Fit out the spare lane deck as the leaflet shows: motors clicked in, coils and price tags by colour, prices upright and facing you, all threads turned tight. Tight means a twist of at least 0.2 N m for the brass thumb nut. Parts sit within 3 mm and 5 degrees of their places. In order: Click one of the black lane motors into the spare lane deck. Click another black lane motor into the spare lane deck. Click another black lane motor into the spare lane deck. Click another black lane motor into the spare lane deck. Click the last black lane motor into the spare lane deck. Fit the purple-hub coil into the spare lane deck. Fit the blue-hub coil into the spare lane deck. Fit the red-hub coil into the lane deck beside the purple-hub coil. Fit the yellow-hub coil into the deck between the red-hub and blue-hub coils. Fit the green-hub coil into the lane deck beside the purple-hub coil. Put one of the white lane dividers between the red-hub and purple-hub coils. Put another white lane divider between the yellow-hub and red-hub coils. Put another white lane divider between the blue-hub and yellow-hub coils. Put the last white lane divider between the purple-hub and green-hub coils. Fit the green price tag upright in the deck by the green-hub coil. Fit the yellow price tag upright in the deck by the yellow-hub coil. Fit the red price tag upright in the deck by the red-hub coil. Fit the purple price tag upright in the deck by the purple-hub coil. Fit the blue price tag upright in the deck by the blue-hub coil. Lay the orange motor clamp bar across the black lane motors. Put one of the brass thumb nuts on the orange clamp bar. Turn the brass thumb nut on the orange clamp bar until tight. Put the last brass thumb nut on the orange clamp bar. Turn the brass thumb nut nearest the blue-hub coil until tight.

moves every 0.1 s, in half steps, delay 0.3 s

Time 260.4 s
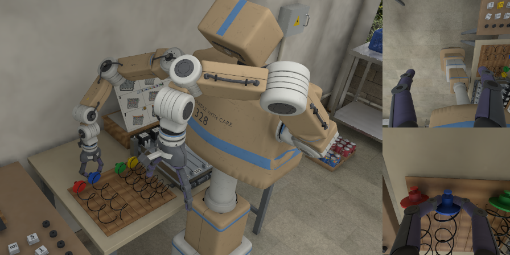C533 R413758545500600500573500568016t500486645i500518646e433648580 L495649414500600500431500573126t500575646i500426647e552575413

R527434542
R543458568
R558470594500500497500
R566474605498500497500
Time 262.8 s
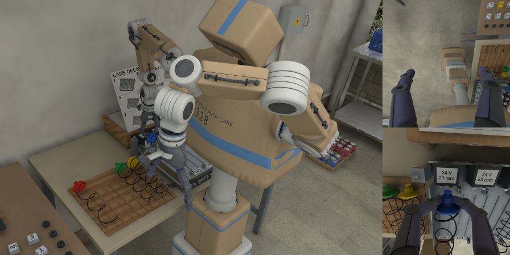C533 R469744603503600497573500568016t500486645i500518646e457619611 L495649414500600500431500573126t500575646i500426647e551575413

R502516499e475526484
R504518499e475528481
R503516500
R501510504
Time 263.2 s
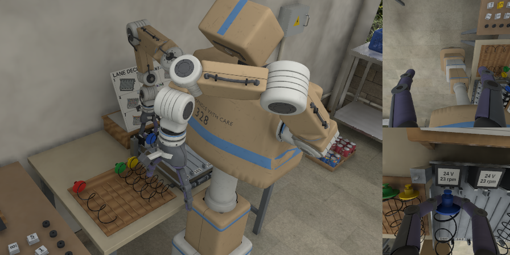C533 R468747603503600497572500569016t500486645i500518646e453622609 L495649414500600500431500573126t500575646i500426647e551575413

R499504506
R501504504
R501510502
R502516499
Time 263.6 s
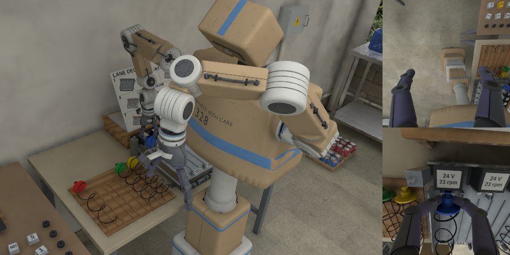C533 R467750603503600497573500569016t500486645i500518646e450626607 L495649414500600500431500573126t500575646i500426647e551575413

R503518498
R503514498
R504510499
hold
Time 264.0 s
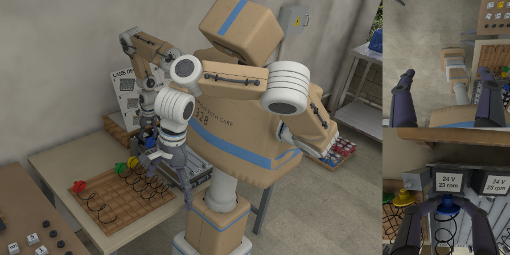C533 R467753604503600497573500569016t500486645i500518646e448630605 L495649414500600500431500573126t500575646i500426647e551575413

R504500499
hold
hold
R503496500t500526487i500460477
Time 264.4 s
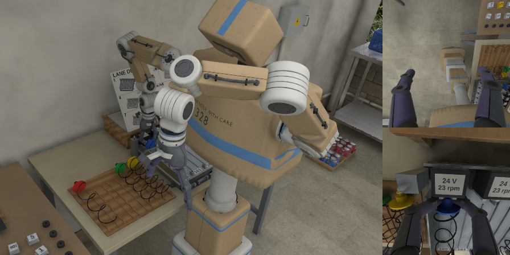C533 R467755603503600497573500569016t500486645i500518646e447632603 L495649414500600500431500573126t500575646i500426647e551575413

R501496502t500509497i500485495
Rt500499500i500501500
R503492500t500497499i500503500
R503476500t500496499i500505500
R503456500t500491500i500507500e519452518 Le494500505
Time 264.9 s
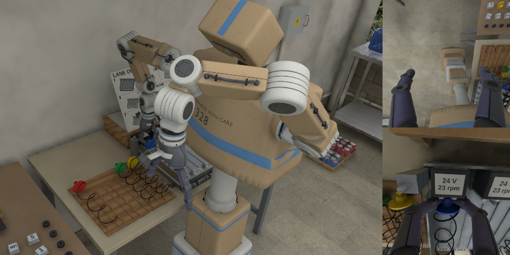C533 R467755603503600497572500569019t500484646i500519646e447632604 L495649414500600500431500573126t500575646i500426647e551575413

R499432498i500505501e526424520
R489420499t500494501e527412515
R460428491
R431448483501500502500
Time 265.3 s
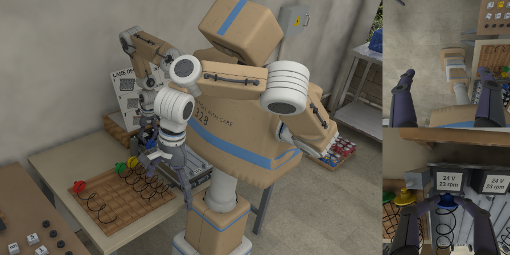C533 R467747603503600497573500569033t500476645i500526646e451623607 L495649414501600500431500573126t500575646i500426647e551575413

R407470465
R398488450
R401504427
R413510410501500502500
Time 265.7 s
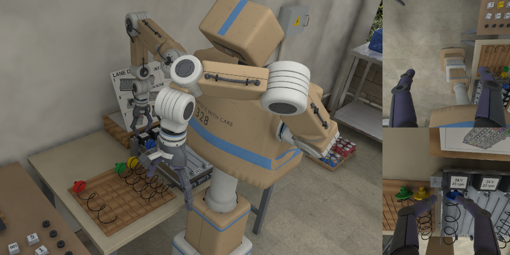C533 R454736600503600498572500569036t500474646i500527647e455610608 L495649414500600500431500573126t500575646i500426647e551575413

R423516400
R425518399502500503500
R426520398
R425520393
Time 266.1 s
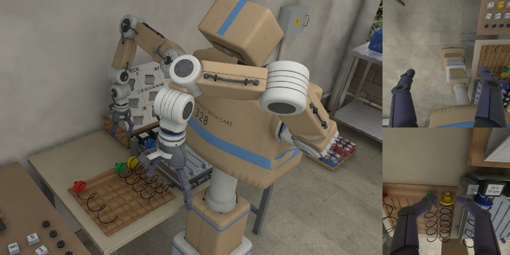C533 R435739583502600498573500569036t500474646i500526647e448618605 L495649414500600500431500573126t500575646i500426647e551575413

R430520393501500502500
R432520393
R434518392502500503500e456570410
R435518393e457560399
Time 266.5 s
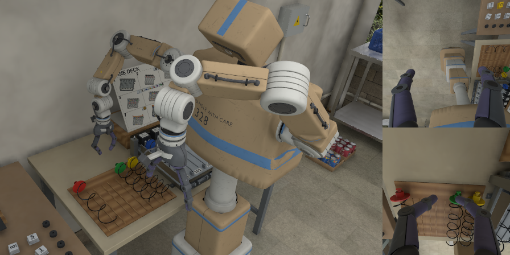C533 R419743561502600498573500569036t500474646i500526647e440635595 L495649414500600500431500573126t500575646i500426647e551575413

R443518403e465548398
R453522420
R471526449502502503500
R486530473
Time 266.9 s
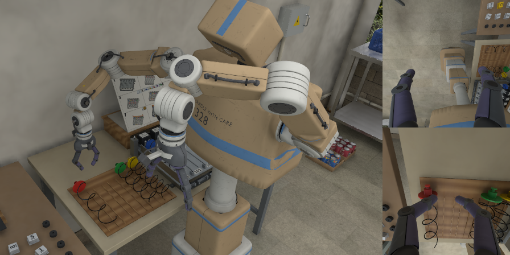C533 R404749538501600499573499569036t500474646i500526647e431647576 L495649414500600500431500573126t500575646i500426647e552575413

R498520491500500503500
R502506499
hold
hold
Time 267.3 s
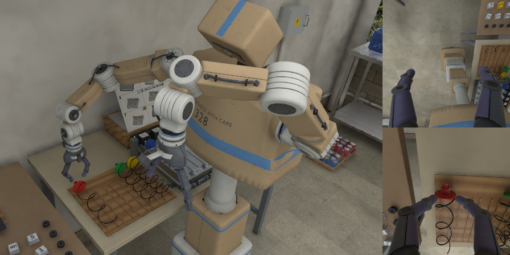C533 R400754532500600500573500568036t500474646i500526647e430652566 L495649414500600500431500573126t500575646i500426647e552575413

hold
hold
hold
hold
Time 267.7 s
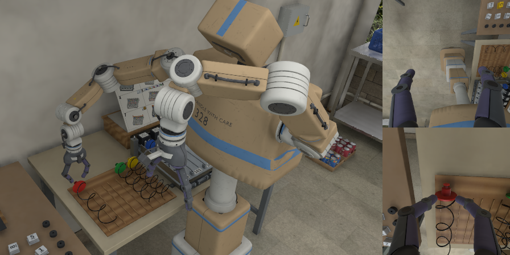C533 R400754532500600500573500568036t500474646i500526647e430653566 L495649414500600500431500573126t500575646i500426647e552575413

hold
R501514502
R500528503
R501534502
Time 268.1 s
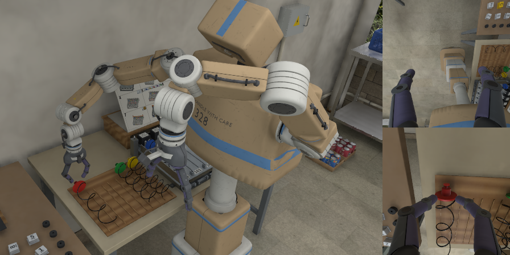C533 R400754532500600500573500568036t500474646i500526647e430653566 L495649414500600500431500573126t500575646i500426647e552575413

R501528502
R504522502
R503514500
R504506502
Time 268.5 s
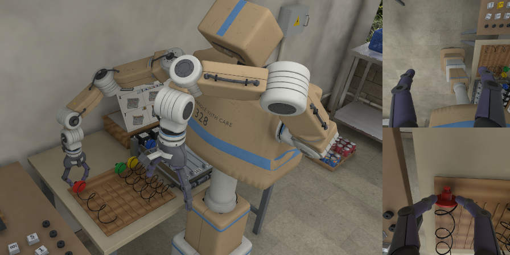C533 R400761533500600500573500568036t500474646i500526647e431656563 L495649414500600500431500573126t500575646i500426647e552575413

hold
hold
hold
hold
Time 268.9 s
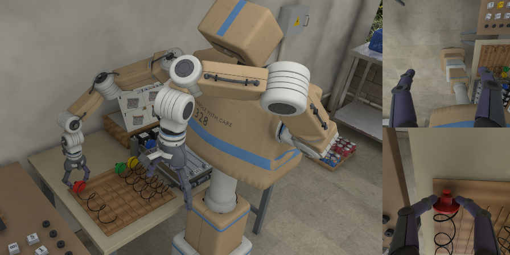C533 R400763533500600500573500568036t500474646i500526647e431658561 L495649414500600500431500573126t500575646i500426647e552575413

hold
hold
hold
hold
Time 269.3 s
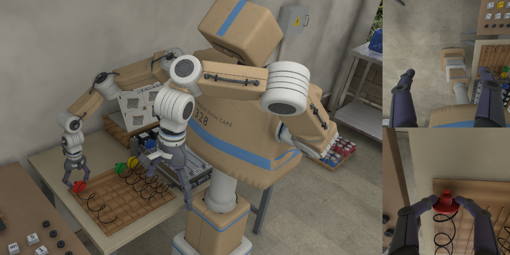C533 R400763533500600500573500568036t500474646i500526647e431658561 L495649414500600500431500573126t500575646i500426647e552575413

R504498499t500505500i500494500
hold
Ri500494500
Rt500505500i500494499
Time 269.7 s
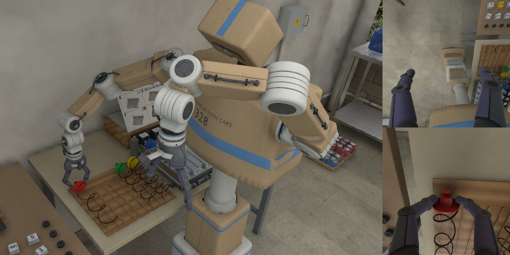C533 R400763533500600500573500568032t500476646i500524647e431658561 L495649414500600500431500573126t500575646i500426647e552575413

Ri500494499
Rt500505500i500494500
Rt500501500i500499500
Rt500514494i500480491
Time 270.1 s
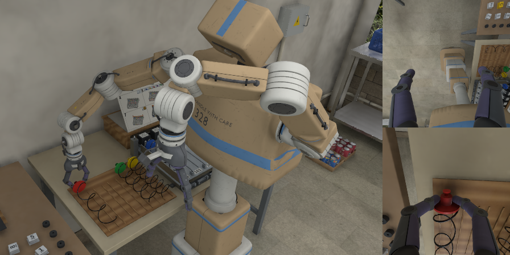C533 R400763533500600500573500568022t500481646i500519647e431658561 L495649414500600500431500573126t500575646i500426647e552575413

R503498500t500527486i500461477
R503494500t500535478i500452464
R503478500t500534479i500453466
R503456500t500534479
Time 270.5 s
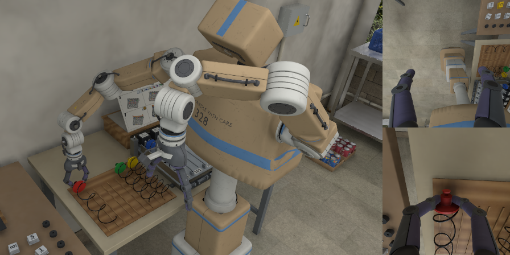C533 R400764533500600500573500568017t500483645i500516646e431658561 L495649414500600500431500573126t500575646i500426647e552575413

R506432501i500453466
R506410501t500533480
R508392501
R514382502
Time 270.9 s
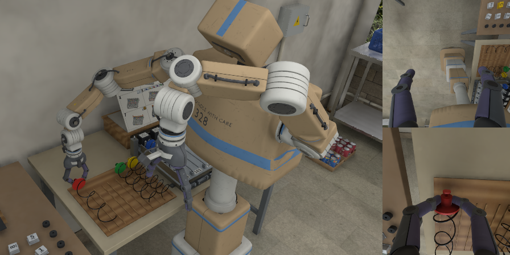C533 R400756533500600500573500568016t500484645i500516646e430654565 L495649414500600500431500573126t500575646i500426647e552575413

R526382505
R534392504e498446530
R531414504e497452520
R524440504e499466511
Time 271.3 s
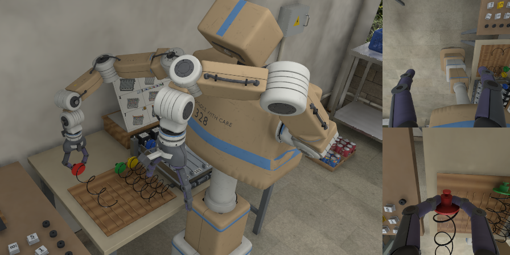C533 R402734533499600500573501568016t500484645i500516646e429643575 L495649414501600500431500573126t500575646i500426647e552575413

R514468502e497484500
hold
hold
hold
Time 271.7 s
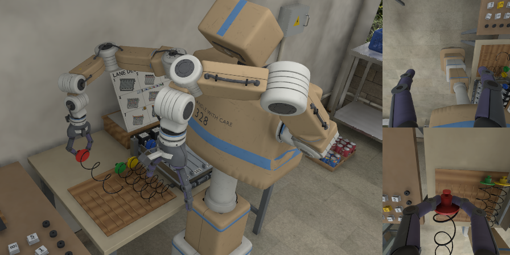C533 R406721534499600500573501568016t500484645i500516646e429635579 L495649414500600500431500573126t500575646i500426647e551575413

B500500499
B496504490
B489511473
B482519455
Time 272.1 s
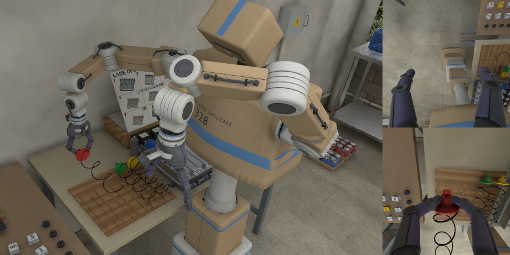C533 R406721534500600500573500568016t500484645i500516646e429635579 L495649414500600500431500573126t500575646i500426647e551575413

B478525442
B476527437
B476526438
B479523447
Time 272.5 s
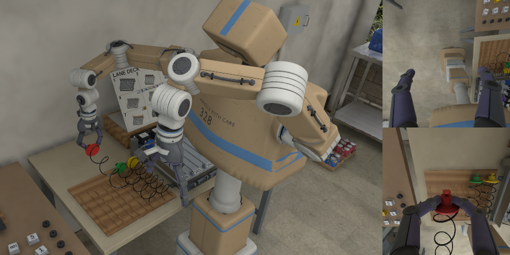C533 R420721549500600500580500560016t500484645i500516646e448635591 L495649420500600500440500580126t500575646i500426647e552575412

B486516464
B493508482
hold
hold
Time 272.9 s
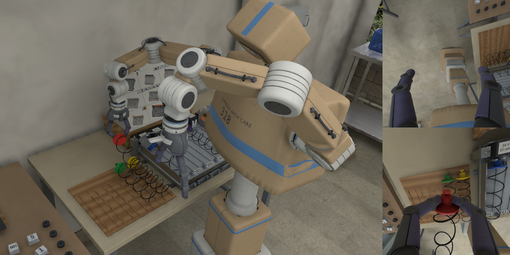C533 R442721567500600500589500546016t500484645i500516646e474635603 L496649427500600500453500588126t500575646i500426647e549575412

hold
hold
hold
hold
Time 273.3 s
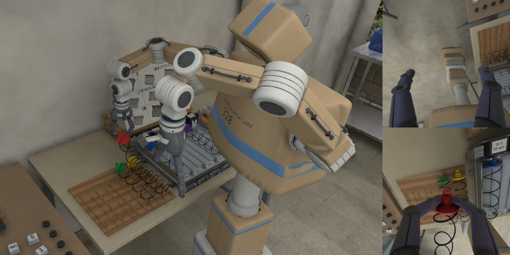C533 R442722567500600500589500546016t500484645i500516646e476635603 L495649428501600500453501588126t500575646i500426647e549575412

hold
hold
hold
hold
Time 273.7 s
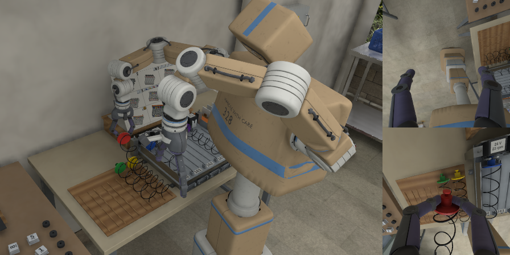C533 R442721567500600500589500546016t500484645i500516646e476635604 L496649427500600500453500588126t500575646i500426647e550575411

R520500523500498500500
R537504547500494500500
R557510580497492500500
R570514600497490500500
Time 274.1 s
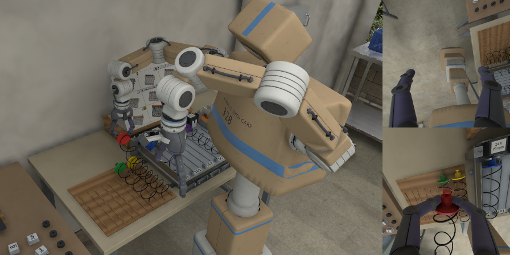C533 R443722568500600500588500547016t500484645i500516646e477635605 L495649427500600500453500588126t500575646i500426647e550575411

R579516608497488500500
R582518606499486498500
R584516602499486498500
R587516600499488498500e574460537
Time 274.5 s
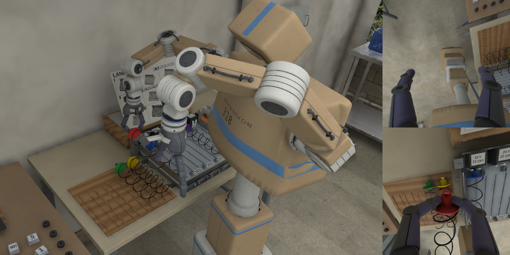C533 R456725587500600499585500553016t500484645i500516646e491629618 L496649428500600500453500588126t500575646i500426647e550575411

R590516597497488500500
R596518598496488498500
R599522595498488497500
R593526587499488498500
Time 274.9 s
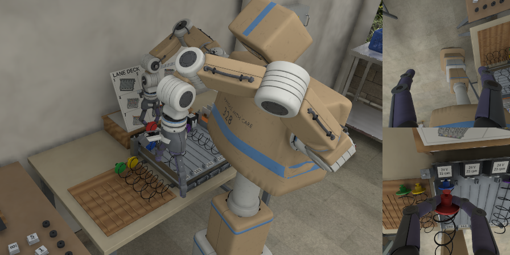C533 R473730608501600498580500560016t500484645i500516646e507620626 L495649427500600500453500588126t500575646i500426647e550575411

R580532574500490500500e522498506
R564536557500492500500
R540544532
R521546514500498500500
